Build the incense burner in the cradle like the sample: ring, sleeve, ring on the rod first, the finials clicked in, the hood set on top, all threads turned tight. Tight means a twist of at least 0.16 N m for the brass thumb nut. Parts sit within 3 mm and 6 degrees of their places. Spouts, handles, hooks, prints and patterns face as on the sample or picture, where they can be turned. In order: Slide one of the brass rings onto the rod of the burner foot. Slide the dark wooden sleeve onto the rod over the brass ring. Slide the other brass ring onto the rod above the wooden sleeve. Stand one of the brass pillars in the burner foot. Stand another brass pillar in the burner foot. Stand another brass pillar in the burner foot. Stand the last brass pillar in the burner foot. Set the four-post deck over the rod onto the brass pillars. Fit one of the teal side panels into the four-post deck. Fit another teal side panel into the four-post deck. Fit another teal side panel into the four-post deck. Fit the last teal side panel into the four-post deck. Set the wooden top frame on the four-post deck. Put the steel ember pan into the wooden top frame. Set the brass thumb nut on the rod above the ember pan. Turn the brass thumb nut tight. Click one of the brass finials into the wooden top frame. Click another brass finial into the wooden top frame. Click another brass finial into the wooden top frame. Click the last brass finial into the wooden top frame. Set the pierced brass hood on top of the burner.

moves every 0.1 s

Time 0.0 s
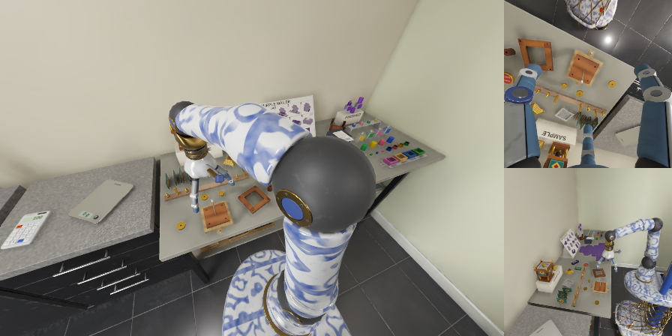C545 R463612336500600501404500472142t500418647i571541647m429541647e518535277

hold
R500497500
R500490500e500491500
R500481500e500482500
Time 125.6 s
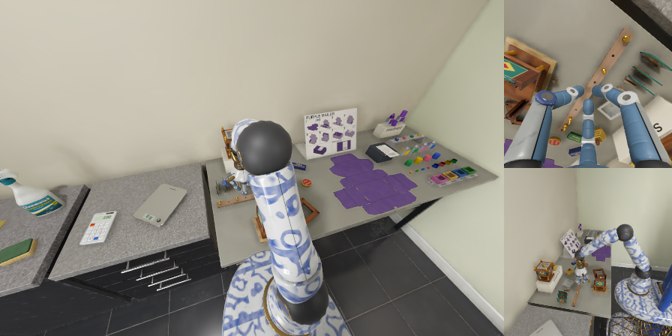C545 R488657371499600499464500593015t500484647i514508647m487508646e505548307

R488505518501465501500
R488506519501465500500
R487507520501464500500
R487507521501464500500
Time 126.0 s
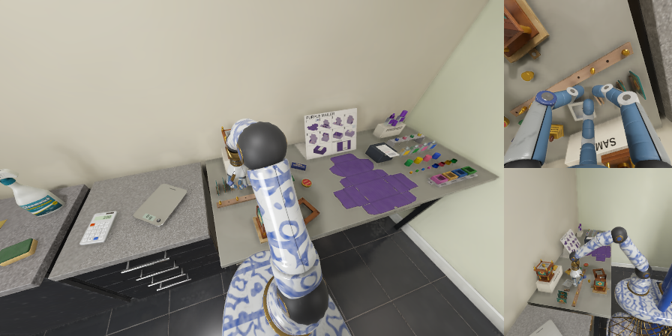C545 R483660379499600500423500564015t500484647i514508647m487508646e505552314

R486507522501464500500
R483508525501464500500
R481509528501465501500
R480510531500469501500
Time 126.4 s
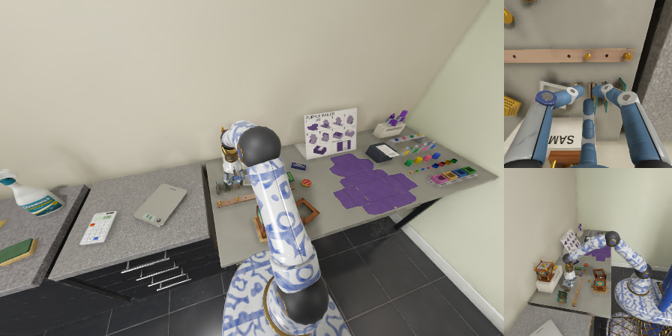C545 R476663390500600500401500517015t500484647i514508647m487508646e504561324

R480511533500474500500
R480513531501479500500
R482515527501483500500
R488516518501489501500
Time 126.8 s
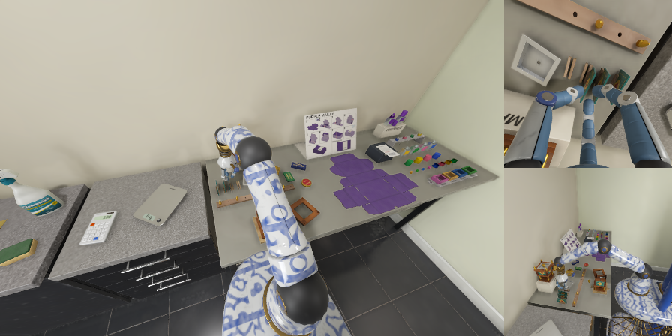C545 R468668402500600499401500485015t500484647i514508647m487508646e500575334

R494515509501494501500
R498510503
R499505501501499500500
hold
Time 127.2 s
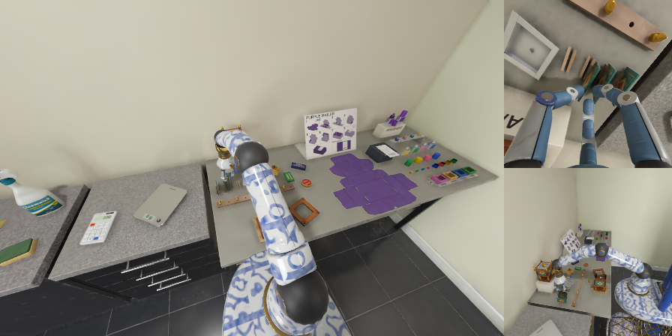C545 R466673405500600500402500479015t500484647i514508647m487508646e500580336

hold
hold
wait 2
R499508499
R499516498t500503500i497498500m502498500
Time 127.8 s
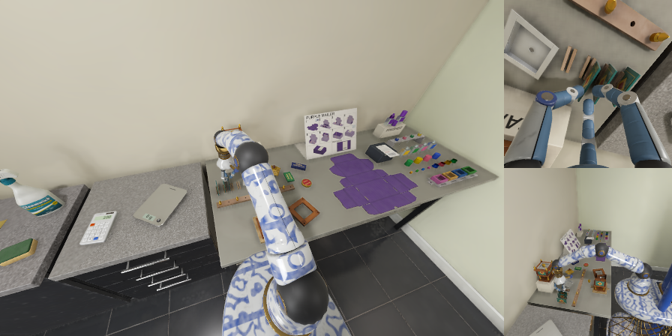C545 R466674405500600501402500479015t500484647i514508647m487508646e499580337

R499520498499500500500t500505500i495497500m503497500
R500517499t500505500m504497500
R500510500t500505500i495497499m504498500
Rt500500499i499499500m504498500
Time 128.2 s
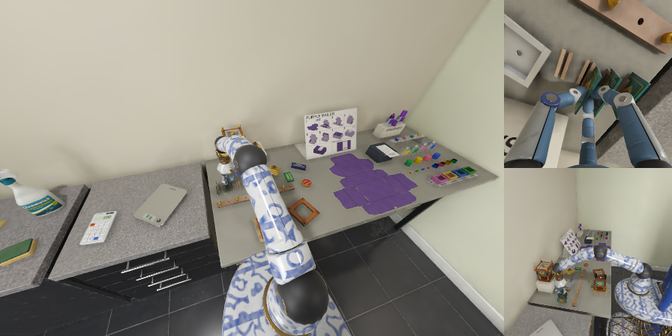C545 R466681404500600500402500479007t500489647i509506647m490506647e499584338

Rt500499500m504497500
R500501500m505496500
Rm505496500
Rt500506497i492495495m507495495
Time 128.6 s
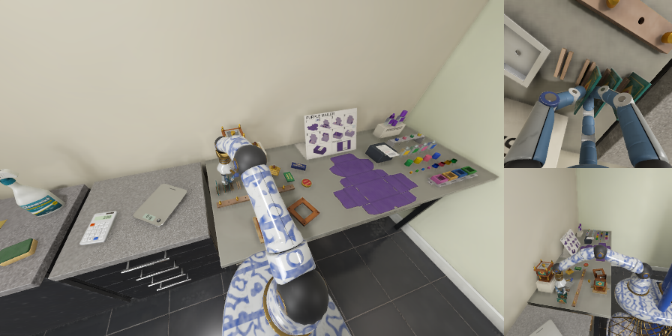C545 R466681404500600500402500479005t500487647i509506647m493505648e499584338

R501498500t500513493i485491490m513491489
R501489500t500517490i479488485m519488484
R502477498t500516491i481489487m518489486
R509465490t500515492
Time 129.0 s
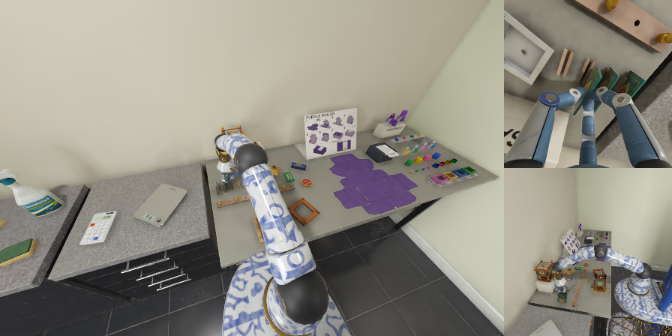C545 R466677404500600500402500479000t500489646i506504645m495504646e499581337

R519458481e511458478
R530458471500499500500
R537464464
R542472461499499500500
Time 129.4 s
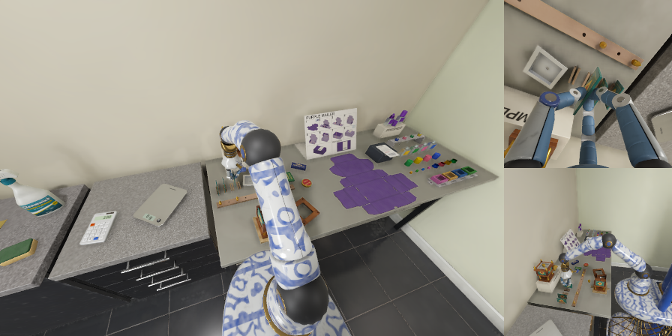C545 R477661393499600501402499478000t500489646i506504645m495504646e507562326

R544476459499498500500
R544479458
R544480458499498500500
R544480459498497500500
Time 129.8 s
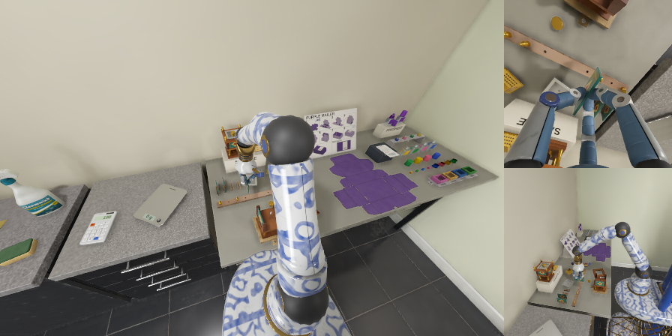C545 R495651376498600501403499476000t500489646i506504645m495504646e518546310

R545480458
R544481459498498499500
R542482460499498499500
R538484464499498500500
